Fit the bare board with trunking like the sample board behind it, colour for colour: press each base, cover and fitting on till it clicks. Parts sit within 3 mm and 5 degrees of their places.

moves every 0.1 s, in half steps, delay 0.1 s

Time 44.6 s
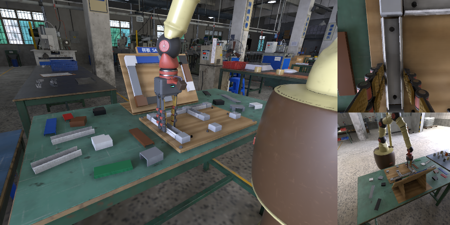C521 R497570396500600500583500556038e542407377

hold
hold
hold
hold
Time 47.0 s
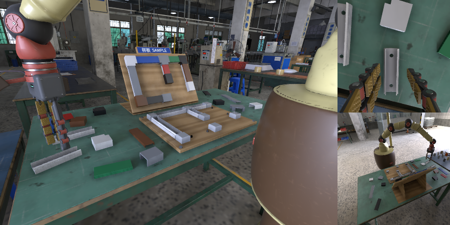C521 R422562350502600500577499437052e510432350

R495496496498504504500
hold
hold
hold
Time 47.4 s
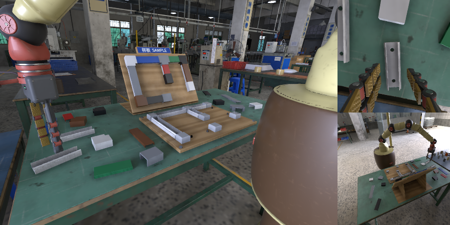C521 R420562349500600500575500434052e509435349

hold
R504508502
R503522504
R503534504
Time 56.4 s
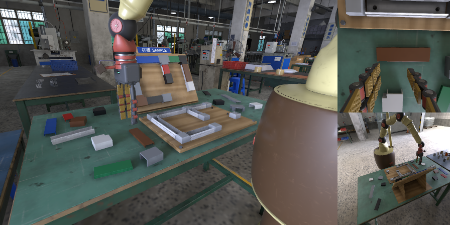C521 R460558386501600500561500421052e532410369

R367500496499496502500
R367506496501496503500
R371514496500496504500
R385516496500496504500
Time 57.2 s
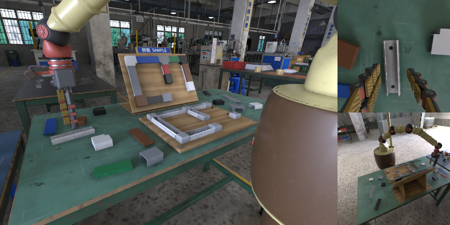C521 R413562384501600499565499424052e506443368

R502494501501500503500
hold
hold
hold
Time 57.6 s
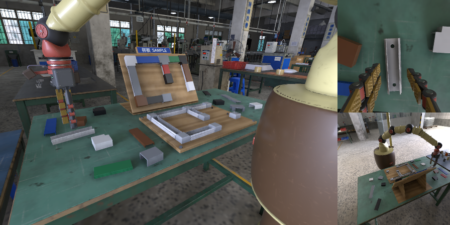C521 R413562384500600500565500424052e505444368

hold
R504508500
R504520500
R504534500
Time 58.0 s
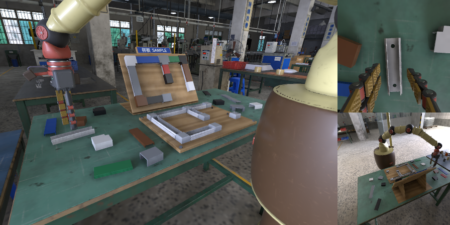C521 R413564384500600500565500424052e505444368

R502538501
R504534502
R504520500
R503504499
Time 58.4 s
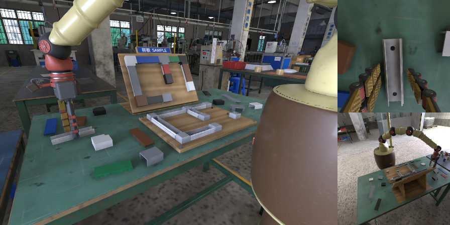C521 R412572385500600500565500424052e504450368

hold
hold
R504496502500500500460
R504496502500500500460
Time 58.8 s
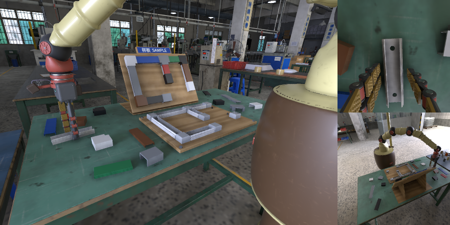C521 R412573384500600500565500424052e504451368

R504496500500500500460
hold
R503496499500500500460
R502496501500500500460
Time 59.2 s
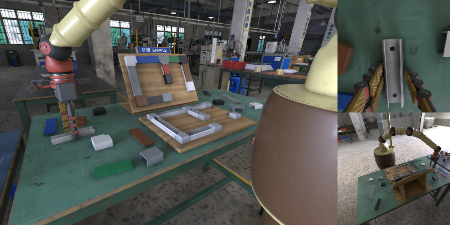C521 R413573384500600500565500424037e503451368

R502496501500500500464
hold
R504496500
hold
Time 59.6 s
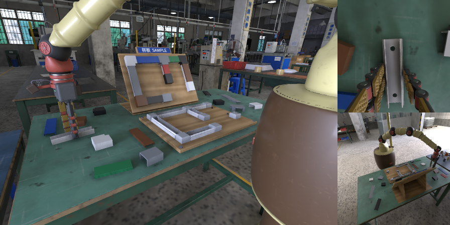C521 R412573385500600500565500424035e503451368

hold
hold
R504482500
R504464500
R512436503501498503500
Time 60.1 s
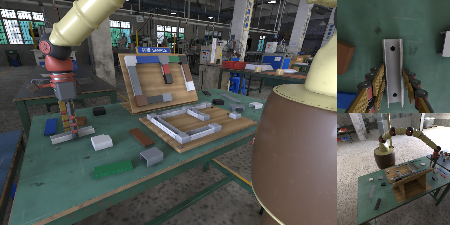C521 R413571385500600500565500424034e504450368

R526420510500494500500
R553430523500486500500
R580458536500478500500
R605482545498472499500
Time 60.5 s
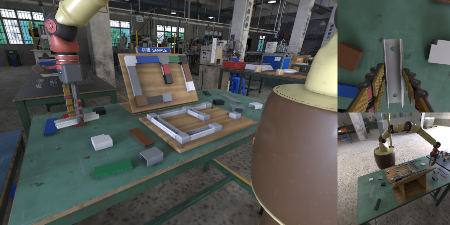C521 R420558388499600500571501429034e509437369

R615490551499468497500
R621496553501468498500
R623498554501468498500
R624496552501466498500
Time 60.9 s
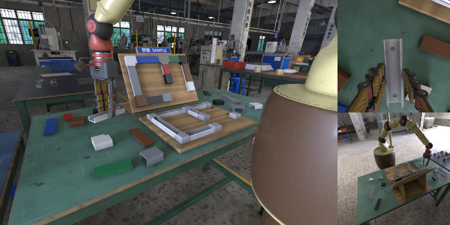C521 R444557399498600500585501447034e522421375

R621496553502466496500
R621496553502468496500
R621498553501468498500
R621496553501468498500
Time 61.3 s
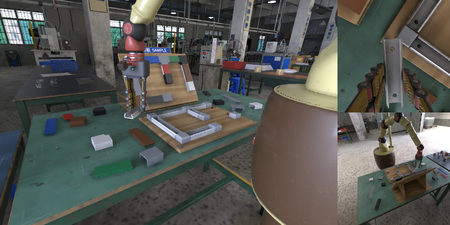C521 R470557410499600500595501469034e535411381

R623496554501468498500
R623496554501466498500
R621498553501466498500
R621498553501468498500
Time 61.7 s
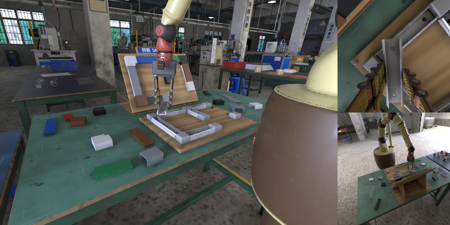C521 R496557421498600500600502494034e548404387

R621496553501468498500
R621496553502468496500
R620496555502468496500
R623500554501466498500
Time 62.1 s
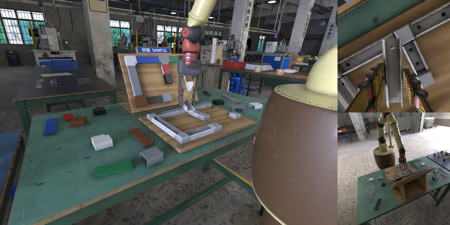C521 R521557432499600499598501518034e561399393

R623502554501466498500
R623508554501468498500
R618512554502468496500
R606516548504472497500
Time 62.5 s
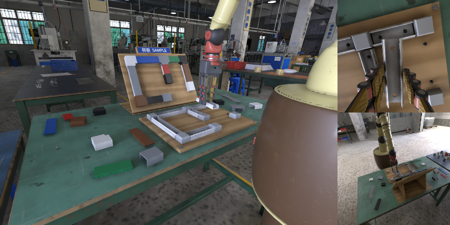C521 R547558443498600499591502541034e574398400

R588514539504476497500
R559510526502484496500
R529504514501492498500
R509498504
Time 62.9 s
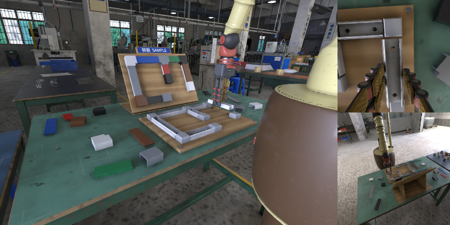C521 R563562450499600499584501555034e583399406

hold
hold
R500498500
hold
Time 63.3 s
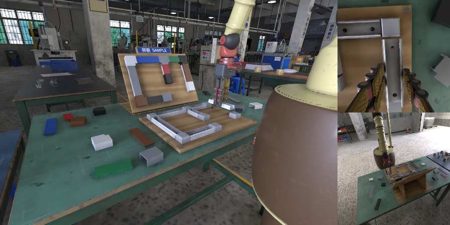C521 R564562451499600500583501555034e583400406

R499504497
R498510495
R498518495
R499522497
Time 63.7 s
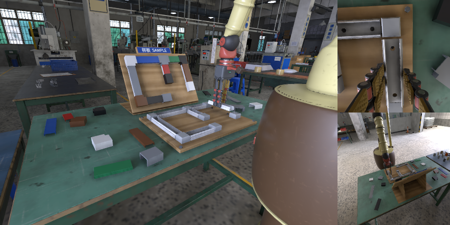C521 R563564451499600499583501555034e583401407

R501522498
R501520498
R502518496
R501516498
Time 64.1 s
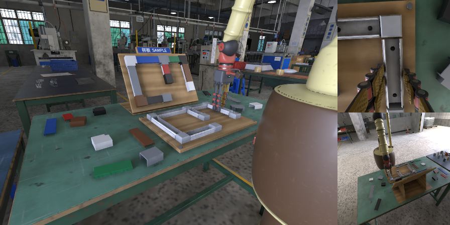C521 R563569451499600499583501555034e581404410

R501512498
R501518498
R501520498
R501522498
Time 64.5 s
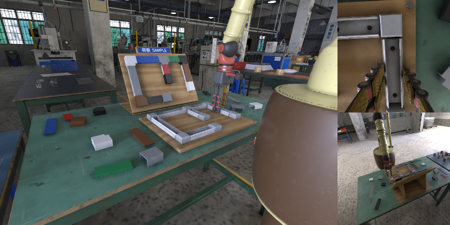C521 R563570451500600500584500555034e581405411

hold
hold
R501512498
R501502498500498500517
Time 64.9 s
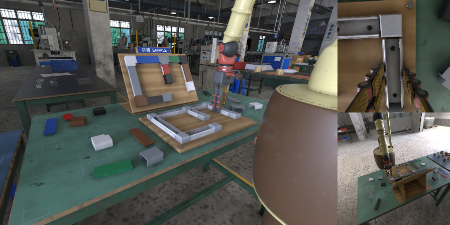C521 R563570451500600500584501555034e580406412

hold
hold
hold
R500500500
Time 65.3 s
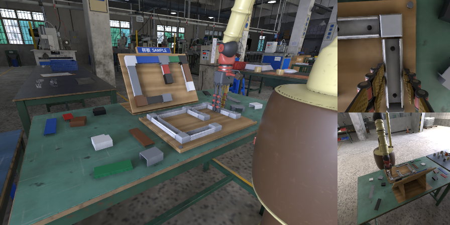C521 R563570451500600500583500555035e581405411

hold
hold
hold
hold
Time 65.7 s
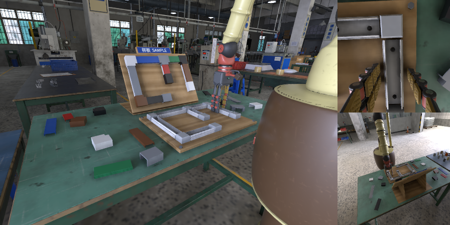C521 R563570451500600499583501556052e581405411

hold
R501498498
hold
R500498496
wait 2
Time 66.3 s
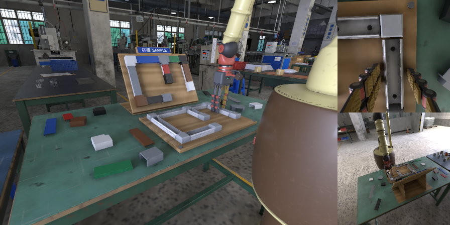C521 R563570450500600499583501556052e581405411

hold
R501484498
R500466500
R506444507500502500500
R516434518500504500500
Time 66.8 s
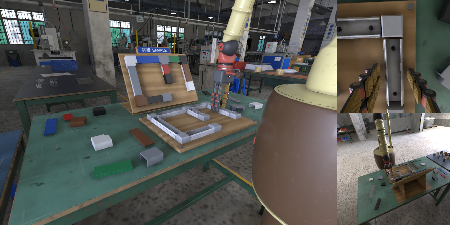C521 R563567451500600500583501556052e581403409

R531450546500508500500
R544476574500512500500
R555496593498514499500
R560500602500514500500
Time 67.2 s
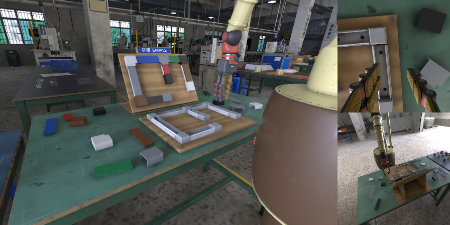C521 R569558460499600500586501551052e587399409

R562498603501514498500
R563496601501516498500
R563498601503516499500
R562502603503516499500
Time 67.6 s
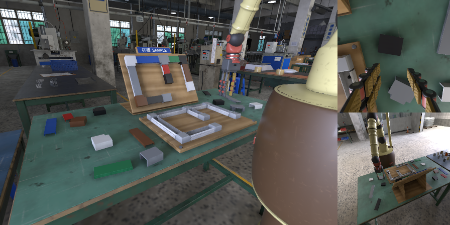C521 R582558482499600498591502541052e594405420

R560508602504516497500
R559512599504514497500
R554516588503512499500
R545514572503510499500
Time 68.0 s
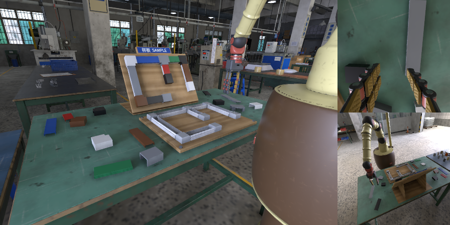C521 R595560504499600499595501531052e601414432

R530508548503508499500
R516502523
R505498504
hold
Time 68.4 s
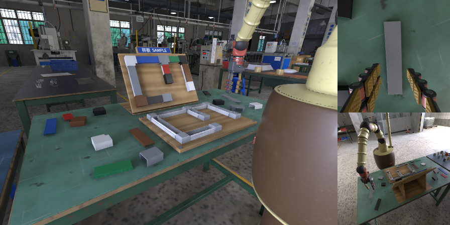C521 R602563516499600499597501525052e604421439

R499496497
hold
hold
hold
hold
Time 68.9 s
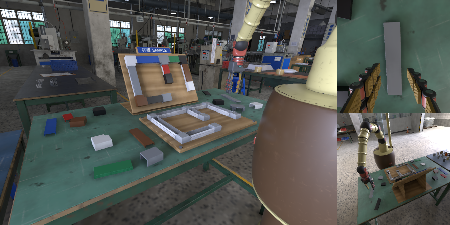C521 R602563516500600500597500525052e604422439

R499494497
hold
hold
hold
R500508496
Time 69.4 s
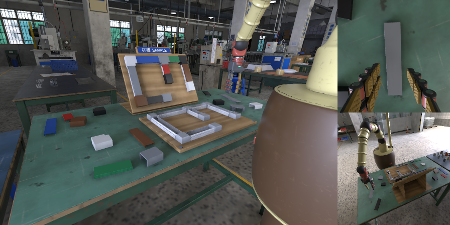C521 R602563516500600500597500525052e604421439

R501520494
R501534494
R501536498
R502530496
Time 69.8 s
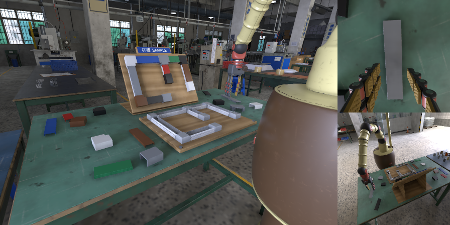C521 R602568516500600500597500525052e604424440

R502518496
R500506496
R500500496
hold
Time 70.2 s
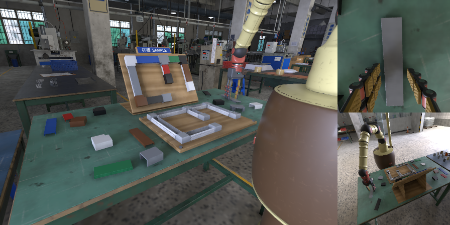C521 R602573516500600500597500525052e604428442

R501496498500500500460
R501496498500500500460
R499496497500500500460
hold
R499496497501500498460
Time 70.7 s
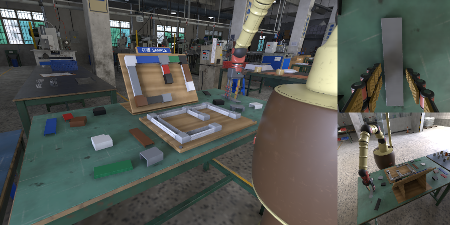C521 R602573516500600500597501525044e604428442

R501496498501500498460
hold
hold
hold
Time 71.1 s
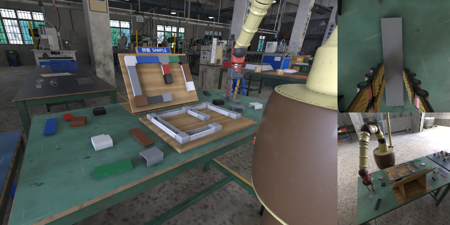C521 R602572516500600500597500525035e604428442

hold
hold
hold
R500484496
R500466496
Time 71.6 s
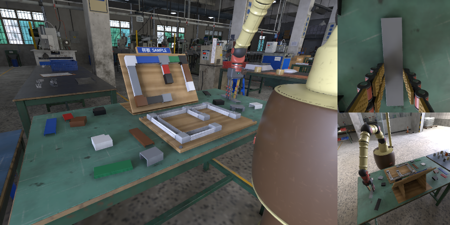C521 R602572516500600500597500525034e604428442

R498438490
R494420475
R486430447499498502500
R473458416499494502500
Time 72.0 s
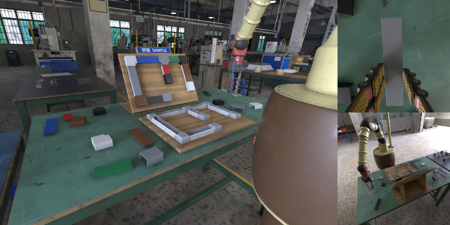C521 R601560512500600501597500526034e604419437

R455484399498492499500
R439492396498492499500
R426498396497494501500
R421498400499494502500
